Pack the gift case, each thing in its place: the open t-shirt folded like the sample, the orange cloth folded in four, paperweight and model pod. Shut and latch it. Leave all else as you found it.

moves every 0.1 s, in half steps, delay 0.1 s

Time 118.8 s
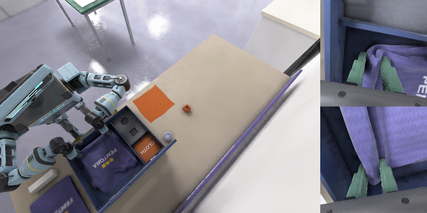C563 R350754286507599493567490426026e285706244 L393754324507599492566490426026e424706397

R498496501503500503500 L498496501504500502500
R498492504503500503500 L497492503503500503500
R498486504 L500486503
R498478501 L500478503501500502500
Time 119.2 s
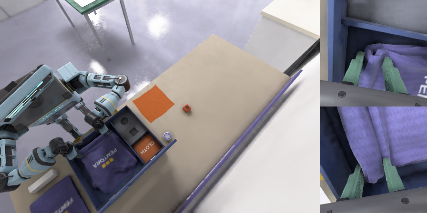C563 R350752287505600495567493426032e286706244 L392752325505600494566492426033e424705397

R500466500 L500466500
R502454499501500502503 L502454499
R503444497 L503444495e498468491
R505440493 L506440492e498466491
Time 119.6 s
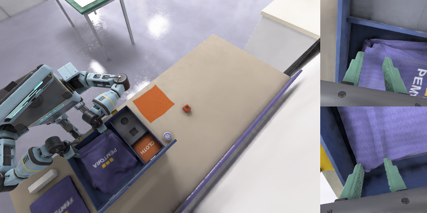C563 R350743287504600495567493426035e286701244 L393743324505600495566493426033e423701396

R511440488e504454505 L509440489501500502500e495466488
R515444484503500503500e501440507 L514444485503500503500e494470481
R518448479e501462504 L518448479504500502500e493460483
R520454474503500503500e507472508 L521456476504500502500e491458484
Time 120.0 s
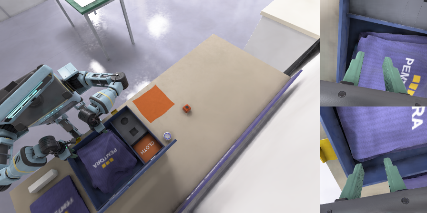C563 R353730283503600496567495426035e287691246 L395730321503600497566495425033e422693393

R521466476505500506500e509472511 L522466473504500505500e491472478
R521474476505500506500e509474511 L521476476505500506500e491478478
R514488485e505486506 L514488485e494482487
hold
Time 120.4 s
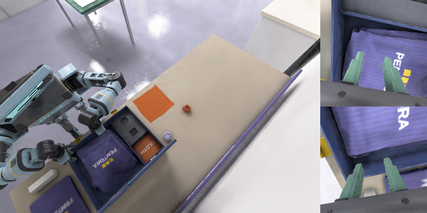C563 R357724279500600500567500426035e289686248 L400724317500600500567500425033e421687389

L500498500
hold
hold
B500501500
B500503500
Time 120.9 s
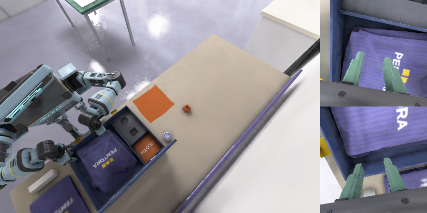C563 R357724279500600500567500426035e289686248 L400724317500600500566500425033e421687389

B500506500
B500509500
B500512499
B500514499
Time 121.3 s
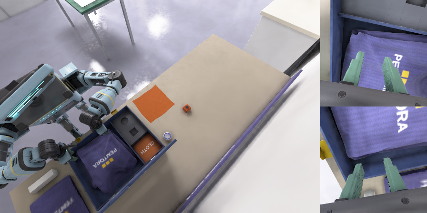C563 R360724281500600500567500426035e291686250 L402724319500600500566500425033e423687392

B500516499
B500518499
B500521499
B500523499
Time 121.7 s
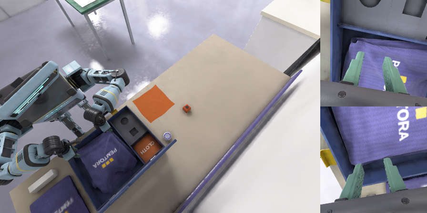C563 R365724286500600500567500425035e297686256 L408724324500600500566500425033e429687397

B499525499
B499527499
B500529499
B500530499
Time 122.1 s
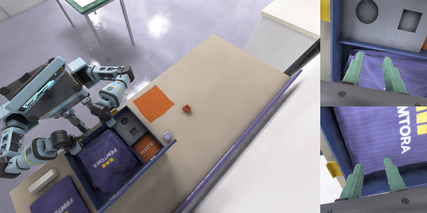C563 R372724293500600499566500425035e305686264 L415724331500600500566500425033e437687405

R502500499 B500532499
B500534498
B500535498
B500536498
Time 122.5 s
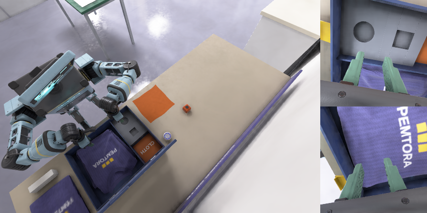C563 R383724304500600499566500425035e314686274 L426724342500600500566500424033e448687414

B500537499
B500538499
B499539498
B499539498
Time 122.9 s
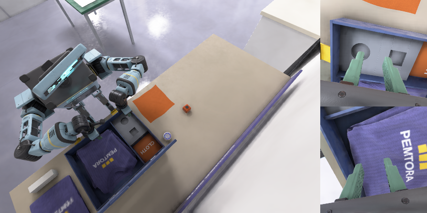C563 R394724314500600500566500425035e326686285 L437724351500600500565500424033e460687425

B500540498
B500540498
B500539498
B500539499
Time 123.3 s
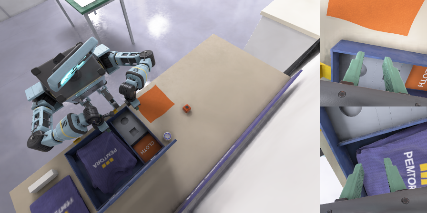C563 R407724327500600499565500424035e338686297 L450724364500600500565500424033e473687436

B500540499
B499539498
B499539498
B500537498
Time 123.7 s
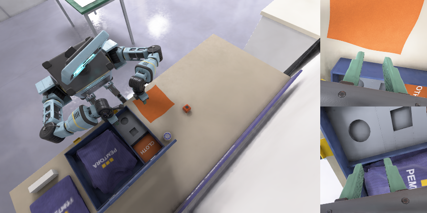C563 R419724338500600499565500424035e350686309 L463724375500600500564500424033e486687447

B500537498
B500535499
B500534499
B500533499
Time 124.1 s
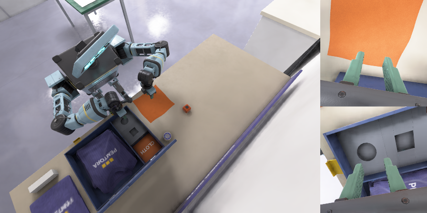C563 R429724347500600499565500424035e361686320 L473724384500600500564500423033e497687457

B500531498
B500529498
B500528499
B499526499
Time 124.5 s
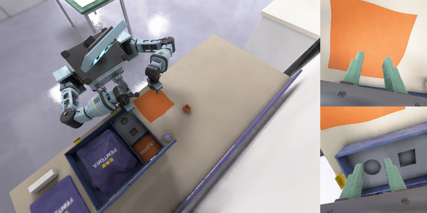C563 R440724357500600499564500423035e370686328 L483724393500600500564500423033e507687465

B499524499
B500522499
B500519499
B500517499
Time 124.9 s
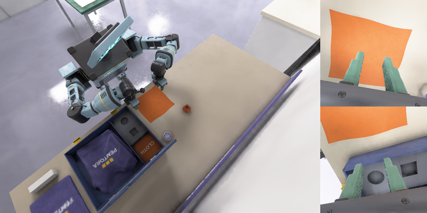C563 R446724363500600499564500423035e377686335 L490724399500600499564500423033e514687471

B500515500
B500513500
B500510500
B500507499
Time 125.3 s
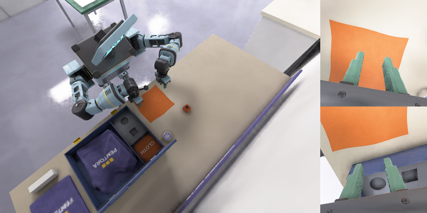C563 R451724367500600499564500423035e381686339 L495724403500600499563500423033e518687475

B500505499
hold
hold
hold
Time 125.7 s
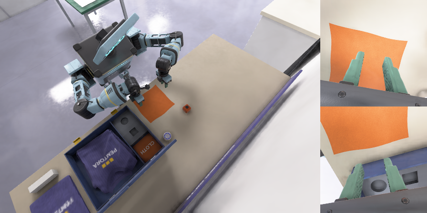C563 R452724368500600499564500423035e382686340 L495724404500600500563500423033e519687476

R500514500 L499514498500500500503
R503530503 L498528501
R502542506 L498540501
R504546507500502500503 L497548500
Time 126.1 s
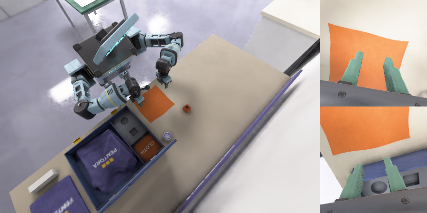C563 R452730368500600499564500423035e382689339 L495730404500600499563500423036e520690476

R502550506 L497550500
R502550506 L497550500500502500503
R502550506 L496550501
R502548506502500499500e502518499 L497548500
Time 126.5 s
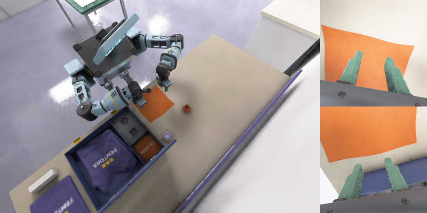C563 R452739370500600499563500422038e383695339 L494739404500600500563500422039e521695476

R502544506 L498542501
R503534503 L498534501
R501520502 L498520501
hold
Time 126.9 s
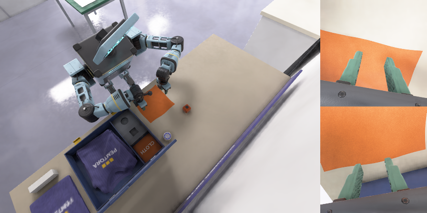C563 R453748370500600500563500422038e383699338 L494748404500600500563500422039e521699476

hold
R498512501500502500500 L497512497
R496524501 L495524497e499502496
R493534498 L493534498
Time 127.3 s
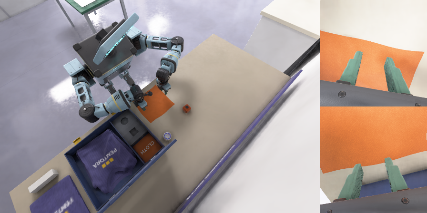C563 R453750371500600500562500422038e383700338 L494750404500600500563500422039e521699476

R493536498 L493536498500502500500
R493538501 L493540498
R493538501 L495538497
R492534499500502500500 L495534497
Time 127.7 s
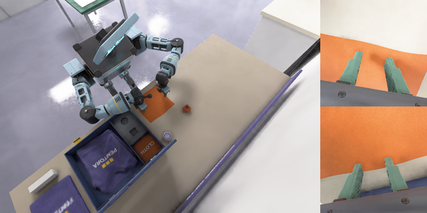C563 R451758371500600500562500422038e381705338 L492758403500600500562500421039e521703475

R494530500 L493528498
R497518500 L496516498
hold
hold
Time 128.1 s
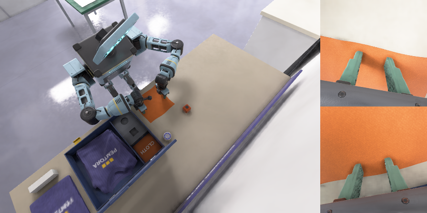C563 R450762370500600500562500421038e381706337 L491762403501600500562499422039e521705474

R500506500500500500497 L498506501501500502496
R500506500500500500490 L498506501501500502490
hold
hold
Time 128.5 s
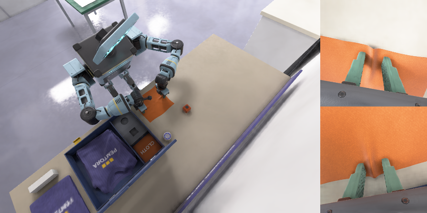C563 R450762371500600500562500421029e380706337 L491762403500600500562500422030e521705474

hold
R499506498500500500497 L500504500500500500497
hold
hold
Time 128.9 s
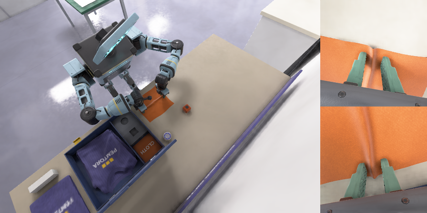C563 R450762371501600500562500421026e380707337 L491762403501600500562499422027e521705474

R499506498498500501496 L501506502501500502495
hold
hold
R502506499500500500495 L500506500500500500495
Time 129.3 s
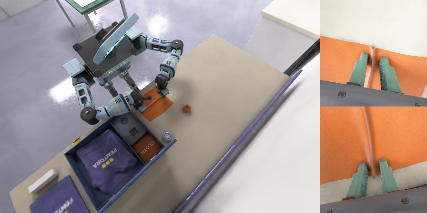C563 R450762371500600500561500421022e381706337 L491762403500600500562500421022e521705474

hold
hold
R499506498500498500495 L500504500501500502496
hold
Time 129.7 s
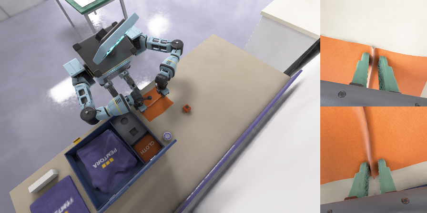C563 R450762371500600500562500421012e380706337 L491762403500600500562499422013e521705474

hold
R499506498500500500494 L501506502500500500494
R500506497500500500494 L501506502500500500494
R502506499500500500495 L500504500500500500495
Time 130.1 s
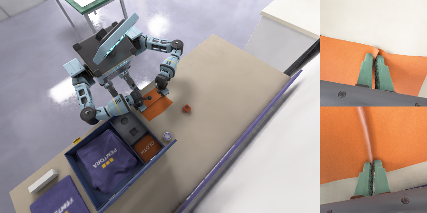C563 R450762371501600500562500422003e380707337 L491762403500600500562499421005e521705474

hold
hold
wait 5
R502496499 L501496502
R502484499 L503486500
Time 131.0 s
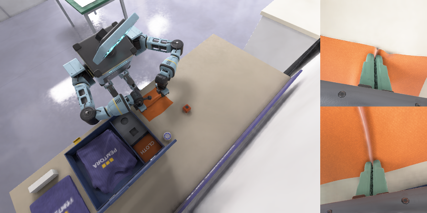C563 R450762371501600500562500422002e380706337 L491762403500600500562500421002e521705474

R501470502500502500500 L503472500
R501462502 L503462500500502500500
R503456503498502501500e504470502 L504456499
R501454502498504501500e505468503 L506454498500504500500e500472500
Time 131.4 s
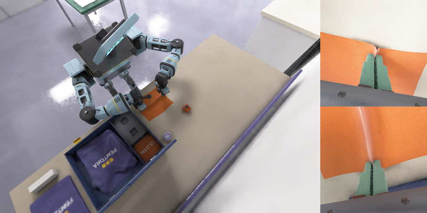C563 R451754371500600500561500421002e381702337 L492754403500600499561499421002e521702475

R501452502499504498500e501474502 L507454496499506498500
R501456502499506498500e503474503 L508454493499504498500
R501460502499506498500 L508458491499506498500
R501462502499506498500 L508464491499508498500
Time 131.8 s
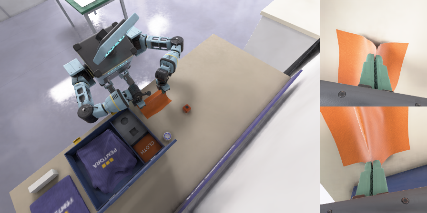C563 R451745371501600499558498419002e381696338 L493745402501600498559498419002e520696474

R500466503497508500500 L508466491499508498500
R500468503497510500500 L509468489499508498500
R501472502497510497500 L509474489497508497500
R501478502497510497500 L509478486496510498500
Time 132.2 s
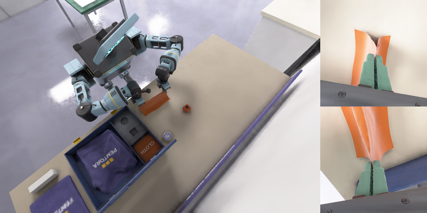C563 R451737372502600497552496415002e382692338 L495737399502600497553496415002e520693473

R501480502496512498500 L513480481496512498500
R503482500496514498500 L516482476496514498500
R504484499496518498500 L520484469495518497500
R506484498495522497500 L524486460495524497500
